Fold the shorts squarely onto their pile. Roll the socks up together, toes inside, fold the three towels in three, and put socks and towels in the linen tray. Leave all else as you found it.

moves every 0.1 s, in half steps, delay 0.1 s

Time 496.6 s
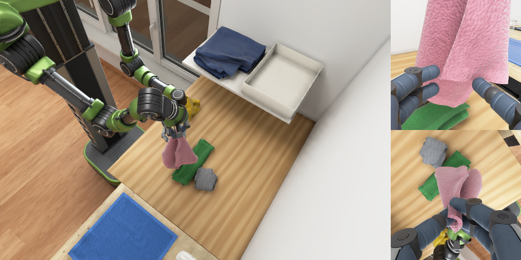C558 R496703372506600502405507469000t500495645i512501646m488505647e423713390 L492760393527518405404500472037t500528646i512473646m488473647e427749506

hold
hold
hold
hold
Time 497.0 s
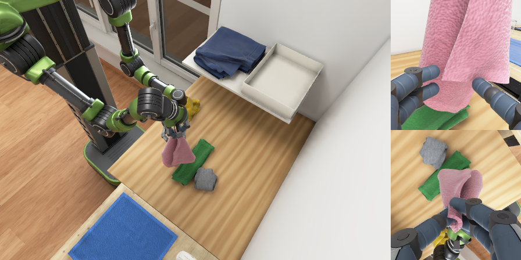C558 R496703372507600502405507469000t500495645i512501646m488505647e423713390 L492760393527518405404500472037t500528646i512473646m488473647e427749506

hold
hold
hold
hold
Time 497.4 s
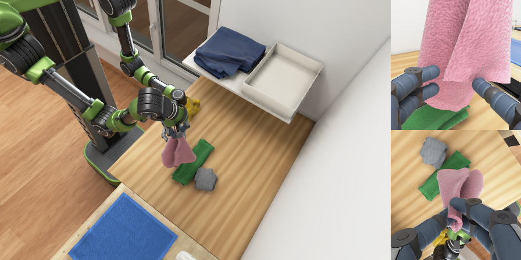C558 R496703372506600502405507469000t500495645i512501646m488505647e423713390 L492760393527518405404500472037t500528646i512473646m488473647e427749506

hold
hold
hold
hold
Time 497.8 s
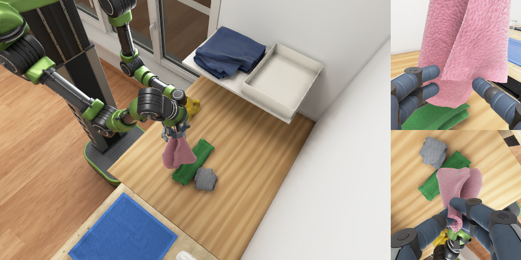C558 R496703372507600502405507469000t500495645i512501646m488505647e423713390 L492760393527518405404500472037t500528646i512473646m488473647e427749506

hold
hold
hold
hold
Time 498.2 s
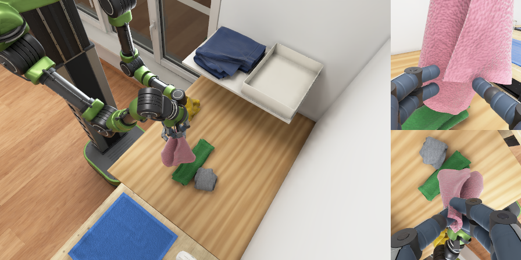C558 R496703372506600502405507469000t500495645i512501646m488505647e423713390 L492760393527518405404500472037t500528646i512473646m488473647e427749506

hold
hold
hold
hold
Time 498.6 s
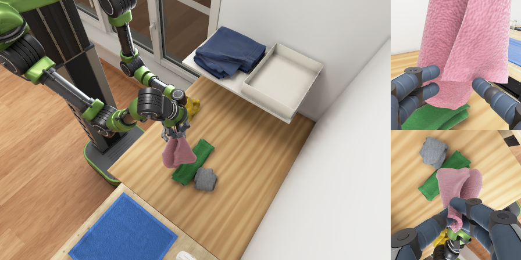C558 R496703372506600502405507469000t500495645i512501646m488505647e423713390 L492760393527518405404500472037t500528646i512473646m488473647e427749506

hold
hold
hold
hold
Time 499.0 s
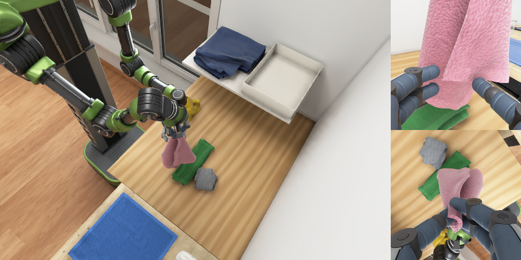C558 R496703372507600502405507469000t500495645i512501646m488505647e423713390 L492760393527518405404500472037t500528646i512473646m488473647e427749506

hold
hold
hold
hold
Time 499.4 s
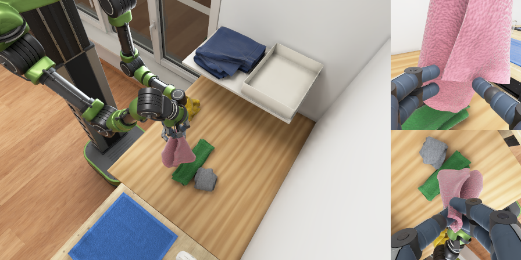C558 R496703372507600502405507469000t500495645i512501646m488505647e423713390 L492760393527518405404500472037t500528646i512473646m488473647e427749506

hold
hold
hold
hold
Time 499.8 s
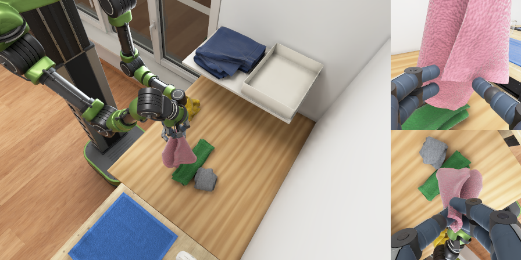C558 R496703372506600502405507469000t500495645i512501646m488505647e423713390 L492760393527518405404500472037t500528646i512473646m488473647e427749506

R498498501500498500500 Lt500499500m500501500
L496498509500502500500t500497499i500502500m500502500
R498498501498496501500 L492498518500506500500t500487496i500509498m500510498
R497500499497494502500 L489496534500512500500t500497500i500501500m500502500
R500498500497490502500 L488496544500516500500t500488496i500510497m500510497
R500498500498486501500 L488496544500520500500t500503502i500499501m500499501
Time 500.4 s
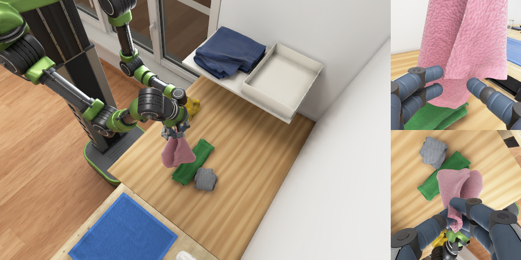C558 R496703372506600501406506466000t500495645i512501646m488505647e424713389 L491760397523518404403500476025t500520644i512478646m488479646e426749506

R500498500499482498500 L491498537500522500500t500503502
R497500499499478494500 L496498525500518500500m500496502
R496500500499476489500 L499498514500514500500
R496498500498474485500 L498498508500512500500
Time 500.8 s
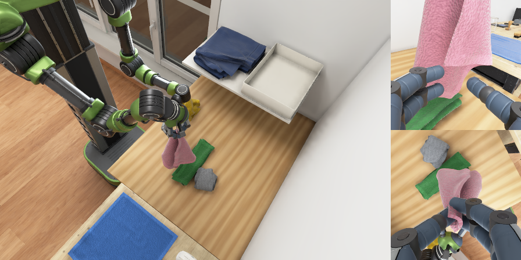C558 R496703372507600501410507456000t500495645i512501646m488505647e423713388 L490760402513518402401500487027t500522646i512478646m488478647e427749505

R494498501500472484500 L498498505500512500500t500501500
R496496500500470484500 L498500505500512500500
R496498500500470484500 L498500505500510500500
R496498500500472484500 L500500504500510500500
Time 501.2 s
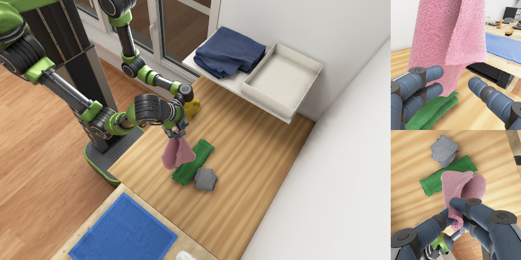C558 R496703372516599503420514442000t500495645i512501646m488505647e421714387 L490760403506518402400500494029t500523646i512478646m488478647e430749504

R496498500502472483500 L500500504500510500500
R496498500502472483500 L500500504499510498500
R496498500500472484500 L499500503499510498500
R496498500500472484500 L497500504500512500500
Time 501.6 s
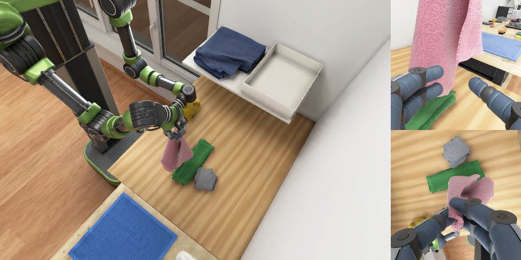C558 R496703372524597506432522430000t500495645i512501645m488505647e418716385 L490760404500517402400501500029t500524646i512478646m488478647e433749502

R496498500500472484500 L499500503500512500500
R496498500500470484500 L499500503500510500500
R496498500500472484500 L498500501500510500500
R497498499501476486500 L498502501500508500500
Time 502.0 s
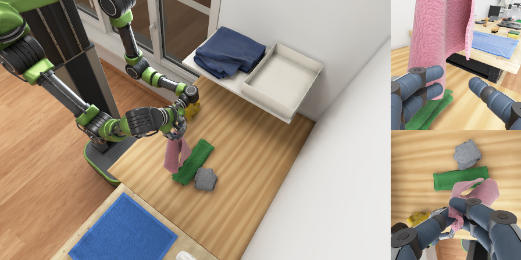C558 R496703372532594511447527420000t500495645i512501645m488505647e417717383 L490760404494517402400500506029t500524646i512478646m488478647e436749501

R497498499500482488500 L498500501500508500500
R498498501501488493500
hold
hold
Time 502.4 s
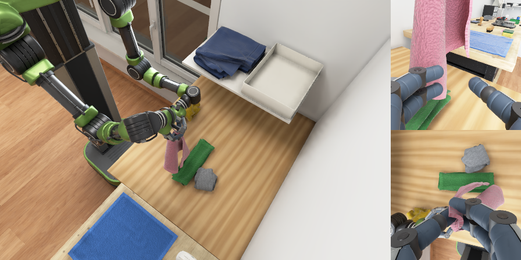C558 R496703371536592515457531415000t500495645i512501645m488505647e416717382 L490761404490517402401500510029t500524646i512478646m488478647e437748500

hold
R497498502
hold
hold
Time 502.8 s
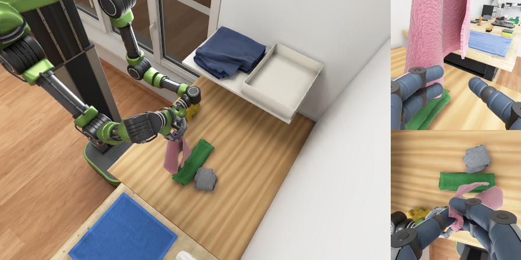C558 R496703372536592515457531415000t500495645i512501645m488505647e416717382 L490761404490517402401500510029t500524646i512478646m488478647e438748500

hold
hold
hold
hold
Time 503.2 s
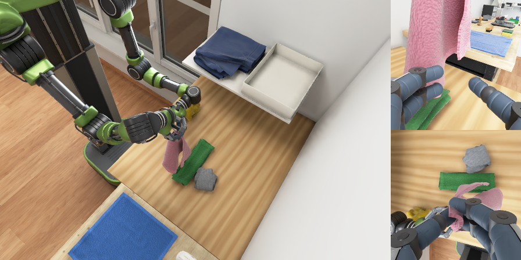C558 R496703372536592515457531415000t500495645i512501645m488505647e416717382 L490761404490517402401500510029t500524646i512478646m488478647e438748500

hold
hold
hold
hold
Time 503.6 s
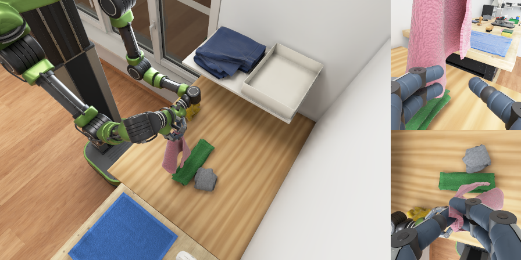C558 R496703372536592515457531415000t500495645i512501645m488505647e416717382 L490761404490517402401500510029t500524646i512478646m488478647e437748500

hold
hold
hold
hold
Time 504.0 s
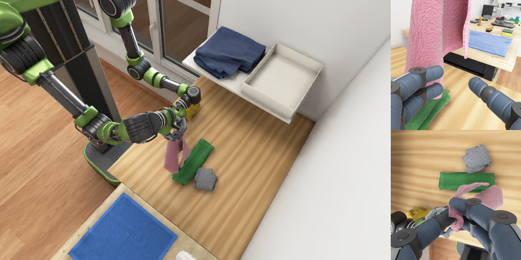C558 R496703372536592515457531415000t500495645i512501645m488505647e416717382 L490761404490517402401500510029t500524646i512478646m488478647e437748500

hold
hold
hold
hold
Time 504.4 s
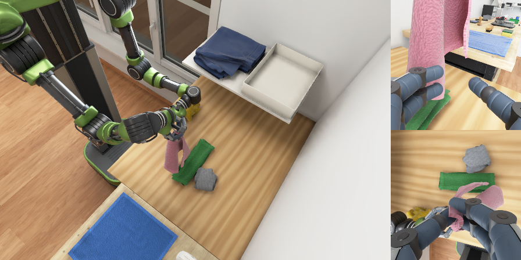C558 R496703372536592515457531415000t500495645i512501645m488505647e416717382 L490761404490517402401500510029t500524646i512478646m488478647e437748500

hold
hold
hold
hold
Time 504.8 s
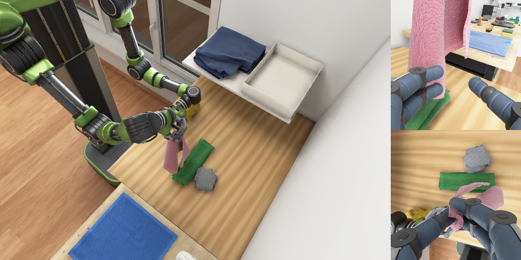C558 R496703372536592515457531415000t500495645i512501645m488505647e416717382 L490761404490517402401500510029t500524646i512478646m488478647e437748500

hold
hold
hold
hold
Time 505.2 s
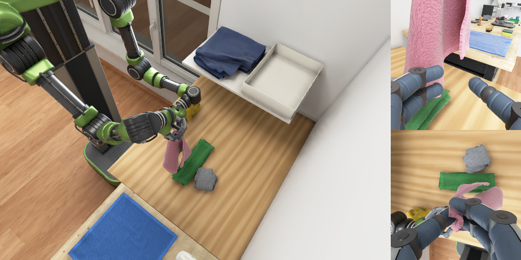C558 R496703372536592515457531415000t500495645i512501645m488505647e416717382 L490761404490517402401500510029t500524646i512478646m488478647e437748500

hold
hold
hold
hold
hold
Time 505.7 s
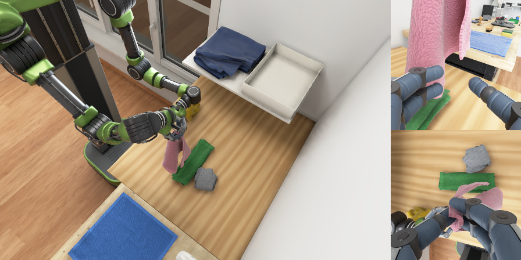C558 R496703372536592515457531415000t500495645i512501645m488505647e416717382 L490761404490517402401500510029t500524646i512478646m488478647e437748500

hold
hold
hold
hold
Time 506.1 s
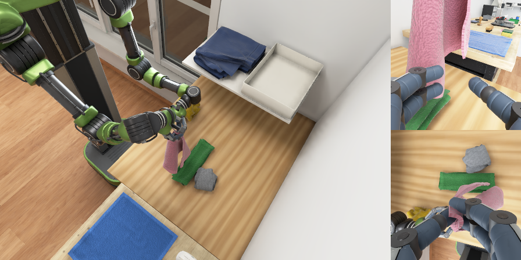C558 R496703372536592515457531415000t500495645i512501645m488505647e416717382 L490761404490517402401500510029t500524646i512478646m488478647e437748500

hold
hold
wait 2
L493496495t500498499i500501500m500501499
L488494486t500494498i500503499m500504499
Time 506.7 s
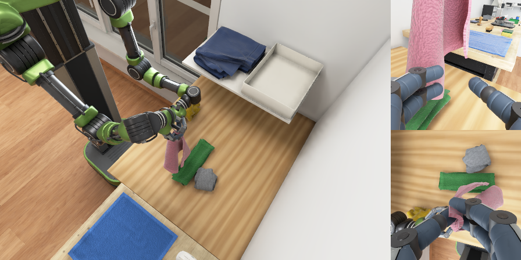C558 R496703372536592515457531415000t500495645i512501645m488505647e416717382 L490761404490517402401500510029t500523646i512478646m488478647e437748500

L478490473t500498500i500502500m500501500
L473488464t500496499i500503499m500503499
L471488457t500502501i500500501m500499501
L472490454
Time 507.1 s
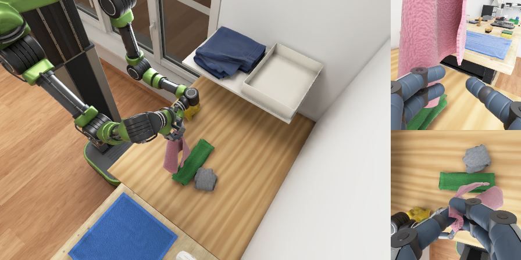C558 R496703372536592515457531415000t500495645i512501645m488505647e416717382 L486759399490517402401500510022t500520645i512480646m488480646e437748499

L475492452
L479496450
L483498450
L490500449
